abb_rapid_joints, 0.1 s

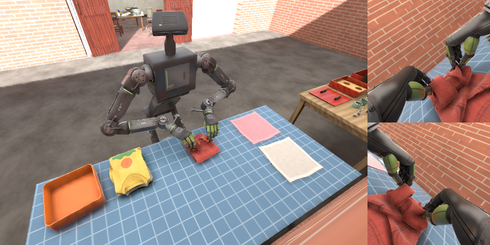R joints 19 48 -71 130 -41 -51 80, 385 -66 844, 57 26 -78, 70 33 63, 0, tips 16 38 126, 23 54 127, 4 53 127, -13 47 122, -27 49 109. L joints 17 45 -68 131 -37 -51 74, 386 53 849, 56 -27 -78, -71 33 -62, 0, tips 18 -48 123, 21 -63 126, 4 -49 125, -13 -49 122, -28 -51 110. Torso joints 405. Base. Camera 902 -438 1607, -63 38 -68, 51 86 0
T_ROB_R: MoveAbsJ [18.9,48.4,-71.4,130.3,-40.9,-50.9,79.9], vmax, fine, tool0;
T_ROB_R: g_MoveTo 0.1;
T_ROB_R: Set_thumb [16.3,38.5,125.5];
T_ROB_R: Set_index [23.4,53.8,126.7];
T_ROB_R: Set_middle [4.3,53.3,126.9];
T_ROB_R: Set_ring [-13.0,46.7,122.0];
T_ROB_R: Set_little [-27.1,48.8,109.4];
T_ROB_L: MoveAbsJ [16.8,45.4,-67.8,130.7,-37.0,-50.5,74.5], vmax, fine, tool0;
T_ROB_L: g_MoveTo 0.0;
T_ROB_L: Set_thumb [17.9,-48.2,123.2];
T_ROB_L: Set_index [21.0,-63.4,126.4];
T_ROB_L: Set_middle [3.6,-49.0,125.3];
T_ROB_L: Set_ring [-12.9,-49.3,122.0];
T_ROB_L: Set_little [-27.7,-51.3,109.5];
Set_torso [405.4];
Set_base [0.0,0.0,0.0];

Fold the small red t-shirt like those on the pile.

T_ROB_R: MoveAbsJ [24.8,48.5,-72.0,132.4,-31.1,-53.6,75.6], vmax, fine, tool0;
T_ROB_R: g_MoveTo 0.0;
T_ROB_R: Set_thumb [19.2,73.9,107.7];
T_ROB_R: Set_index [18.8,32.6,117.6];
T_ROB_R: Set_middle [4.9,41.6,121.0];
T_ROB_R: Set_ring [-13.0,46.6,122.0];
T_ROB_R: Set_little [-27.1,48.7,109.4];
T_ROB_L: MoveAbsJ [22.4,45.5,-67.6,132.6,-26.4,-53.3,69.2], vmax, fine, tool0;
T_ROB_L: Set_thumb [19.2,-74.6,108.9];
T_ROB_L: Set_index [19.9,-43.5,118.5];
T_ROB_L: Set_middle [5.3,-41.4,120.0];
Set_torso [406.7];
